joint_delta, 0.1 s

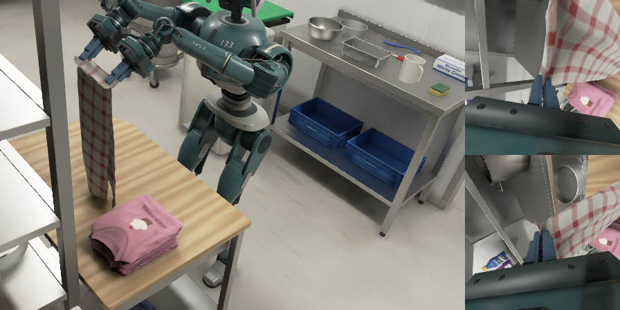R joints 109 18 -82 84 60 -73 -25, 622 -7 1273, 82 17 -54, -55 1 -83, 4. L joints 111 32 -86 93 60 -76 -27, 622 124 1259, 83 -1 -56, -56 0 -83, 4. Torso joints 424. Base. Camera 1255 1126 1892, -62 -52 -58, -71 69 14

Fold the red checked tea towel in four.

R491508499523500492514501 L492509498523499493511497
